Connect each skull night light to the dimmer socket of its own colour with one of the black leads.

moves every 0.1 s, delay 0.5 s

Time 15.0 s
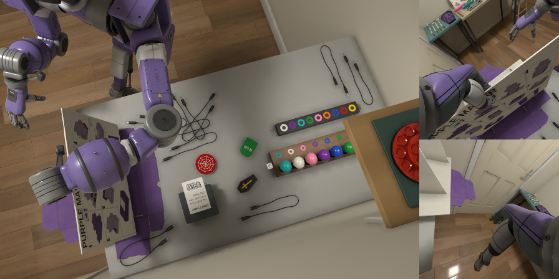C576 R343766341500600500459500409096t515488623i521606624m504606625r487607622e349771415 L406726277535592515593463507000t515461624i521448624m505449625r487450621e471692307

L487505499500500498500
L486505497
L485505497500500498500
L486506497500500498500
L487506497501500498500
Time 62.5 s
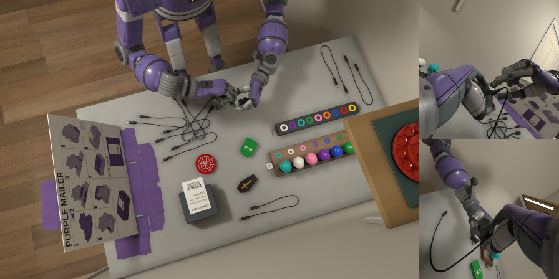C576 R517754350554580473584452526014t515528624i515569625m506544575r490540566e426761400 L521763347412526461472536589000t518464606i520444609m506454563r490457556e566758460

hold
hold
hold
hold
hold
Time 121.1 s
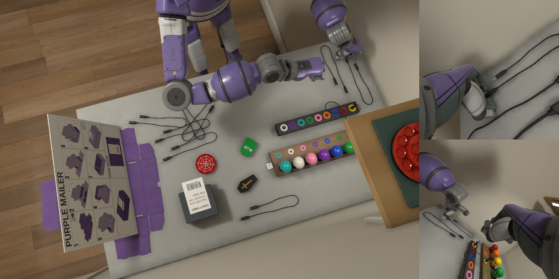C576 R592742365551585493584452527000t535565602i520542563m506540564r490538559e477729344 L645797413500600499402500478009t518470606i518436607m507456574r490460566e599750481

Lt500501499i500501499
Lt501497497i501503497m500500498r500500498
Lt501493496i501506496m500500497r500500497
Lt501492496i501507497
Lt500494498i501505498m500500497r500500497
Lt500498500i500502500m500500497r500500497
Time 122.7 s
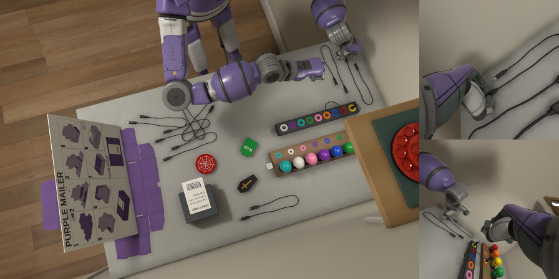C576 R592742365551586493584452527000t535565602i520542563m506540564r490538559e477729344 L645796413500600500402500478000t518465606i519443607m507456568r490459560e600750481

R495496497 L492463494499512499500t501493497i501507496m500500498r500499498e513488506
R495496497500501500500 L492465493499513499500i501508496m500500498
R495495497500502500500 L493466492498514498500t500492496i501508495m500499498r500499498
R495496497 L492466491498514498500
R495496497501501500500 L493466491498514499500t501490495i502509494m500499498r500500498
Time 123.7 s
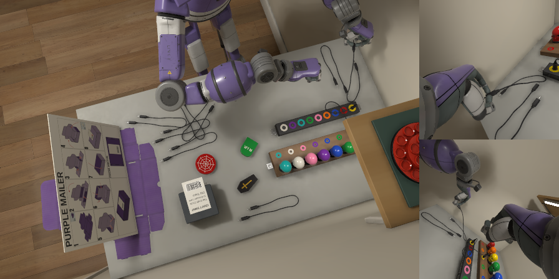C576 R587738362551586493585451522000t535565602i520542563m506540564r490538559e472727343 L638760407504600494401504511000t518465606i519444608m507455565r490457557e609741483

R496496497501501501500 L494470488497516499500
R496496497 L494471487498516499500
R495496497501501500500 L494471487498516498500
R495496497 L494471487497516498500
R495497498500501500500 L494472487497516498500
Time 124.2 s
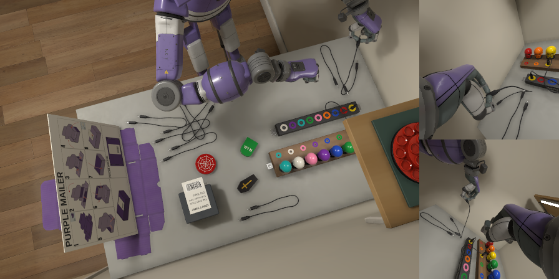C576 R585735360551586493585452521000t535565602i520542563m506540564r490538559e470725342 L634743401505599489408509538000t518464606i519444608m507455564r490458556e615735481

R496496498500501500500 L495473487498516498500
R496496497501501500500 L496474486498517498500
R495496497501501500500 L496474485497517498500
R495496497 L495475485497517498500
R495496497500501500500 L496476486497518498500
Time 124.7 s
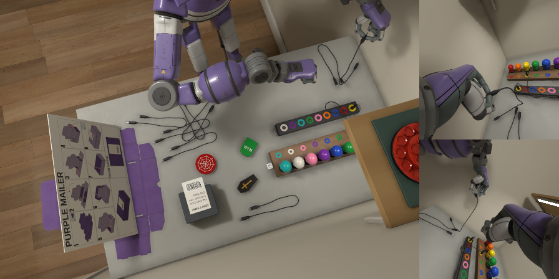C576 R582733359550586492585452519000t535565602i520542563m506540564r490538559e468724342 L631728393505599484424514564000t518464606i519444608m507455564r490458556e620729476

R495496497 L496477485497519498500
R495496497501502500500 L497477485497519498500
R495496497 L497479485497518498500
R495496497 L498479485497519498500
R495496497500501500500 L499481486497519498500
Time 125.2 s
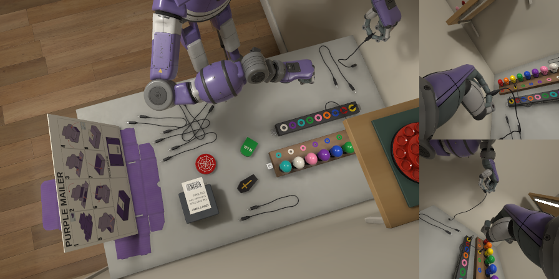C576 R580731357550586492586451517000t535565602i520542563m506540564r490538559e465722341 L629714386503598478449520583000t518464606i519444608m507455564r490458556e624724470

R496496497 L499482487497518498500
R496497497501501501500 L499484489497516498500
R497497498 L499487492498513498500
R498498499 L499491495499508499500
L499495497499504500500
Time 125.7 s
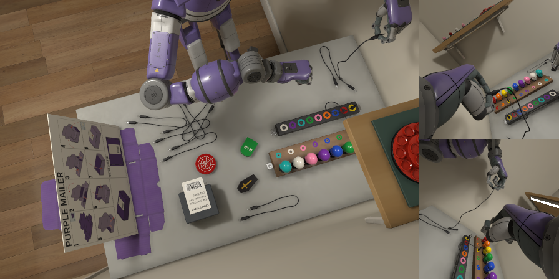C576 R577729356550586492586451515000t535565602i520542563m506540564r490538559e462721341 L627702377498596473481526595000t518464606i519444608m507455564r490458556e626719461

hold
hold
hold
hold
Lt500491496i502510494m500500499r500499499
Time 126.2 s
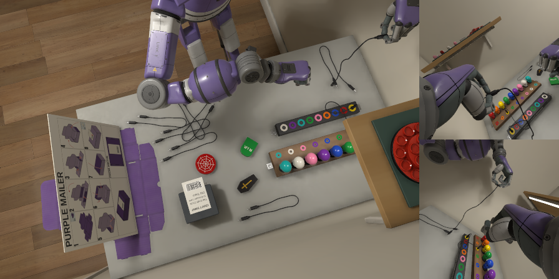C576 R576728355549587492587452513000t535565602i520542563m506540564r490538559e461720341 L626696373494596471501529596000t518464606i519444608m507455564r490458556e627715456

hold
hold
hold
hold
hold
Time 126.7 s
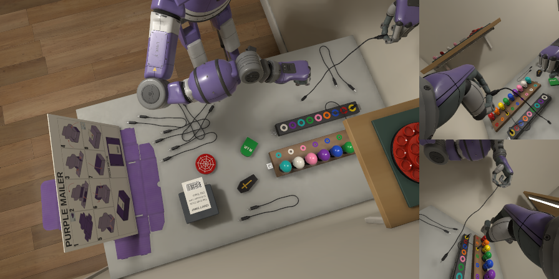C576 R576728355549587492587452513000t535565602i520542563m506540564r490538559e461720341 L626696373494595471501529596000t518465606i519444608m507455564r490457556e627715456

hold
hold
hold
hold
hold
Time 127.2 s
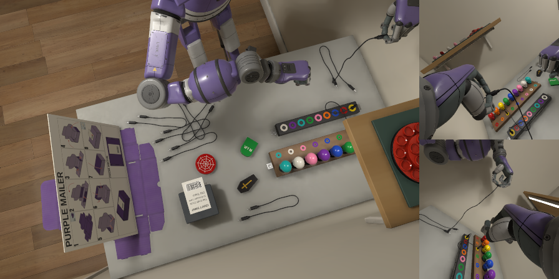C576 R576728355549587492587452513000t535565602i520542563m506540564r490538559e461720341 L626696373494596471501529596000t518465607i519444608m507455563r490457556e627715456

hold
hold
hold
hold
hold
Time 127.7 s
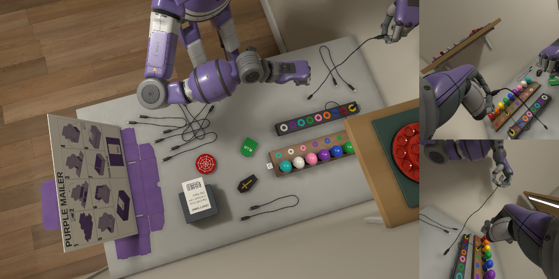C576 R576728355549587492587452513000t535565602i520542563m506540564r490538559e461720341 L626696373494596471501529596000t518465607i519444608m507455563r490457556e627715456

hold
hold
R497500497 L497503500501500500500
R494500493501500500500 L492507499
R489501486502500501500 L484514496502501500500
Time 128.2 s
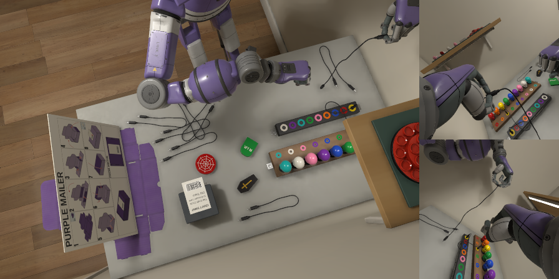C576 R576728355549587492587452513000t535565602i520542563m506540564r490538559e461720341 L626696373494596471501529596000t518465607i519444608m507455563r490457556e627715456

R484502479503500501500 L477521495502502500500
R480501473504499501500 L472527494503502500500
R478501472505499501500 L469528493503502500500
R477502471505499501500 L467530492503503500500
R477504473504499502500 L467531493503503500500
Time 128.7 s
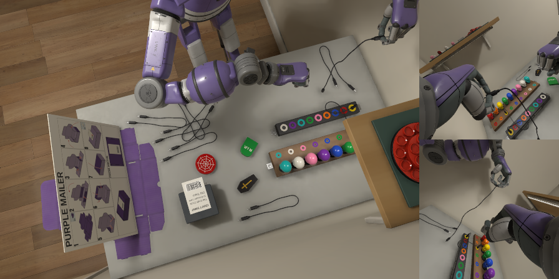C576 R573728352549587494587452513000t535565602i520542563m506540564r490538559e458718341 L623699373494596472502528596000t518465607i519444608m507455563r490457556e627717456

R478505474504499502500 L467531493503502500500
R478505476504499502500 L467530493503502500500
R479506477504500502500 L468530493503502500500
R479506478504500501500 L467530493503502500500
R480507479504499501500e491497504 L467531493503502500500
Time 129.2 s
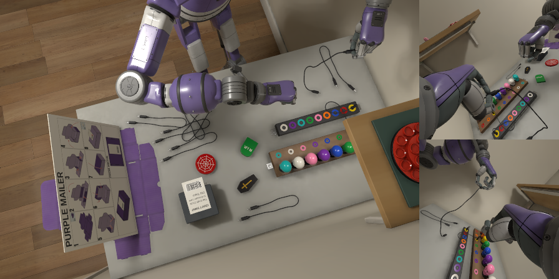C576 R562729338547588501588453510000t535565602i520542563m506540564r490538559e446711342 L607715369494597478506523597000t518465607i519444608m507455563r490457556e622726455

R480507480504499502500 L467530493503503500500
R480508481504499502500 L467531493503503501500
R481509483504499501500 L468530493503502500500
R482509484504500501500 L467530493503502500500
R483509485503500502500 L467530493503502500500
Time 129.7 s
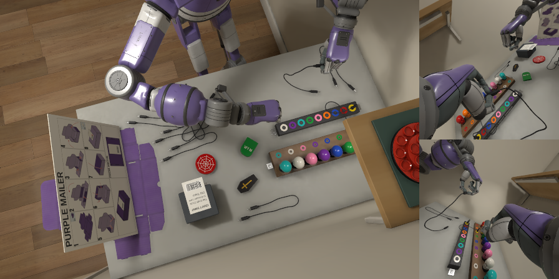C576 R550732326545589508589454508000t535565602i520542563m506540564r490538559e439710345 L589731366493598483510517598000t518465607i519444608m507455563r490457556e616734452

R483509487503499502500 L467531493503502500500
R484508488503499501500 L468530493503502500500
R488506490503500501500 L471527494503502500500
R493504493 L475523495502502500500
R497502497 L483516497501501500500
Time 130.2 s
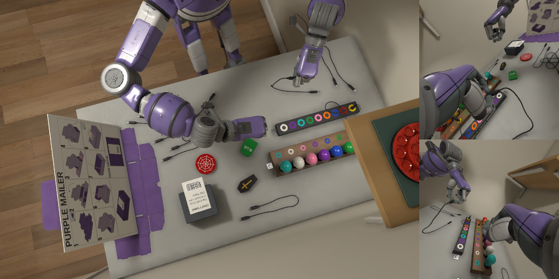C576 R540737317543589515590456506000t535565602i520542563m506540564r490538559e437710347 L571747363492599489514511598000t518465607i519444608m507455563r490457556e607743448

L490509498501501500500
L495504499
hold
L500500500
hold
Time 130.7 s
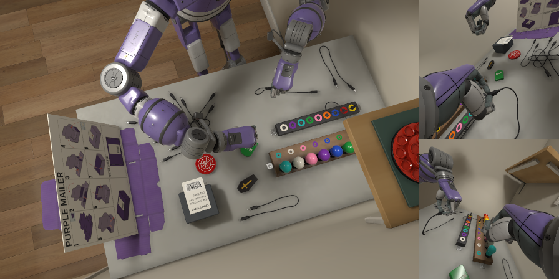C576 R534739313542589519590457505000t535565602i520542563m506540564r490538559e437711347 L557760360492600494517507598000t518465607i519444608m507455563r490457556e598748444

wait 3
Rt499499502i500497504
Rt499488511i500495526m500500502
Rt494463523i500512553m500501505r501500502
Rt487438521i498551558m501502507r501501505
Rt487441510i496565536m501501506r500502506
Rt486458499i495551507m500502505
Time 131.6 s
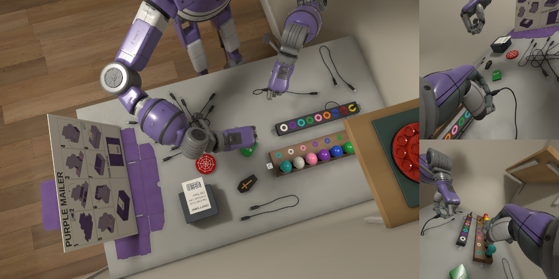C576 R534739313542589519590457505000t535565602i520542563m506540564r490538559e437711347 L556761360492600495518506598000t518465607i519444608m507455563r490457556e597749444

Rt491479496i497524496m500502504r500501503
Lt500491496i502510493
hold
hold
hold
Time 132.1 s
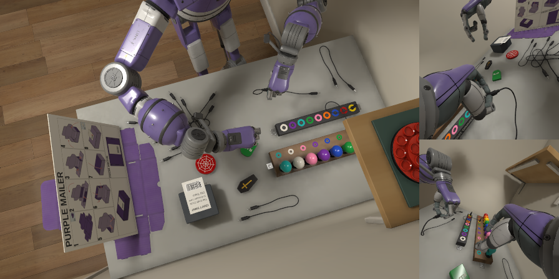C576 R534739313542589519590457505049t523502626i518590627m507542571r490539564e437711347 L556761360492600495518506598000t518465607i519444608m507455563r490457556e598749444

hold
hold
hold
hold
hold
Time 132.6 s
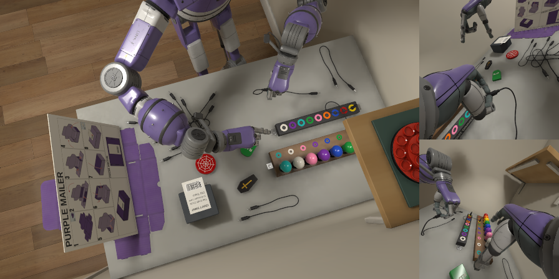C576 R534739313542589519590457505071t516488623i516605624m506544574r490540566e437711347 L556761360492600495518506598000t518465607i519445608m507455563r490457556e598749444

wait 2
Rt499500500i499498501 L500500500500500501500
R503501504498499500500t499505501i499488501 L502500499499499504500
R508501509496498499500t499511501i499483501 L505501497498499507500
R516502519492498497500t500511501i500486501 L511501494496498514500
R523502527487497496500t500512500i500489500e496499502 L516501492494497521500
R528502536484497496500t500511500i500487500 L520501490492496526500
R531501542483496495500t500512500i500489500 L522502489491496529500e495508523
R534501546483496495500t500512500i500488500 L523503487490496531500
R533501543483496495500t500511500i500488500 L522503487491496531500
R533504539484496495500t500510500i500494500 L523504487491495532500
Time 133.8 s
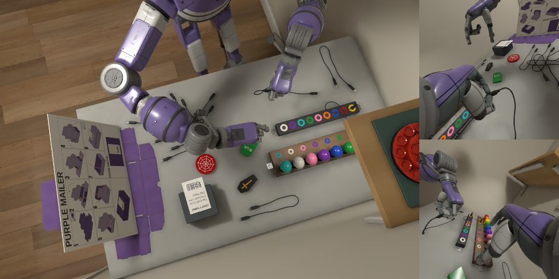C576 R539740318543589512589455511052t515499624i515588625m506544574r490540566e436711348 L558762358477597491514513598000t518465607i519445608m507455563r490457556e598750450

R531507534485496495500t500509500i500494500 L522504487491495531500
R526510523488497496500t500510500 L518504489491495528500
R521513512491498497500t501502499i501493499 L514503491492496524500
R515515504495499498500t500501500i500499500 L509502493495498517500
R510512499t500501500i500499500 L505501496497499510500
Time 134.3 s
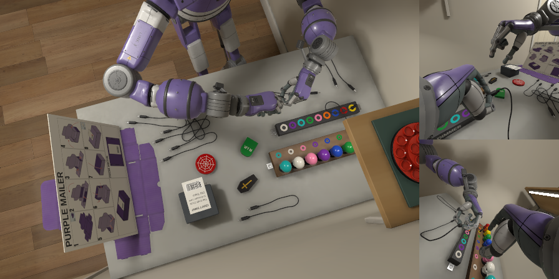C576 R557741339550585487584455531025t515516624i515570626m506544574r490540566e441715346 L568762351432568474495531595000t518465607i519445608m507455563r490457556e594754458

R505507498t500508499i500495499m500500499r500501499 L502500498
Rt500501500i500501500m499500500r500501500
Rt500501500
Rm500500501r500500501 L500500500
hold
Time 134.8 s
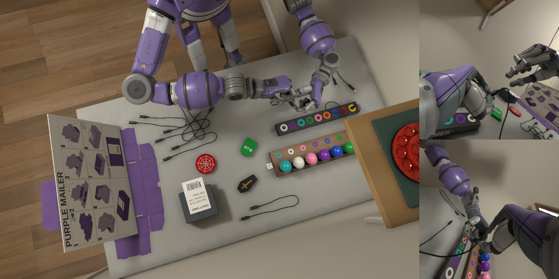C576 R569747347556580476580457542015t515524624i515565625m506544574r490540566e450724346 L575762345412531463474536590000t518465607i519445608m507455563r490457556e586758453

hold
hold
R501502499501500500500
R502505498504501499500
R505510495507502497500
R507514494510503496500
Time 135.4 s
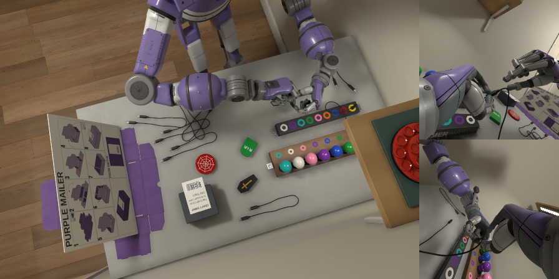C576 R569748347556579476580457542013t515527624i515565625m506544575r490541566e450724347 L576762345412529462473536589000t518465607i519445608m507455563r490457556e585758452

R508517495511503496500
R507516498511503496500
R505513502507502497500
R504509505
R502504504
hold
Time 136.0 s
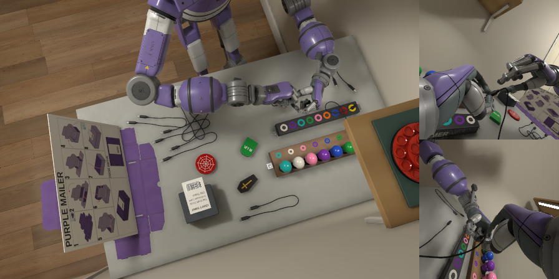C576 R572753345558579483579449533013t515527624i515565625m506544575r490541566e452727347 L576762345412529462473536589000t518465607i519445608m507455563r490457556e585758452

hold
hold
Rt500505500i500495500
hold
Rt500505500i500495500
